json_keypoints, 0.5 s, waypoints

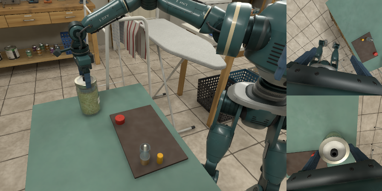R 243 -738 171, 0 -3 -100, -60 -80 2, 90. L 349 -42 402, 0 0 -100, 0 -100 0, 110. Base. Camera 794 -226 598, -75 -32 -58, -40 92 1
{"right": {"points": [243.2, -734.7, 291.4, 276.3, -694.0, 170.3, 210.4, -782.2, 172.7]}, "left": {"points": [348.5, -42.1, 522.3, 348.6, -107.4, 402.5, 348.6, 22.6, 402.1]}, "base": [0.0, 0.0, 0.000]}

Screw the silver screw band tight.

{"right": {"points": [245.6, -735.0, 279.8, 294.3, -746.8, 159.8, 195.6, -730.1, 159.8]}, "left": {"points": [350.0, -43.9, 522.0, 350.0, -109.0, 402.0, 350.0, 21.0, 401.9]}, "base": [0.0, 0.1, 0.000]}
